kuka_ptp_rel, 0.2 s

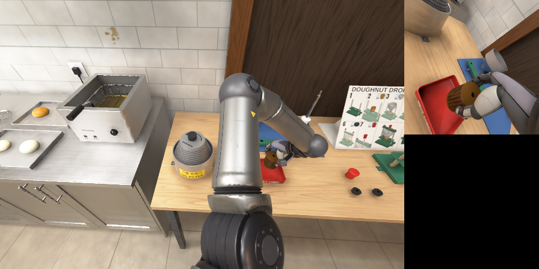R joints 132 52 -94 110 -71 74 50, 45 -572 100, 0 0 -100, 72 -69 0, 47, tips 13 9 105, 20 69 105, 6 69 105, -8 36 47. Torso joints 832. Base. Head -61 45. Camera 89 -74 647, 35 -62 -71, -87 -49 0

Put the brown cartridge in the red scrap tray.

PTP_REL {A1 0.05, A2 2.93, A3 3.12, A4 -1.35, A5 1.89, A6 -2.23, A7 -2.58}
GRIP(32.0)
